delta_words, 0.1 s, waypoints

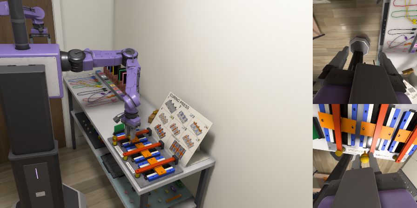R -68 803 1102, -1 100 1, 78 1 -62, 26. L -718 549 1672, 0 100 0, 95 0 32, 94. Base. Camera 923, 4 48 88, 100 -9 0

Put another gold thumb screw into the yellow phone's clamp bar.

R left 14 down 8 near 41 ccw 17 close 26 L right 0 B500500500
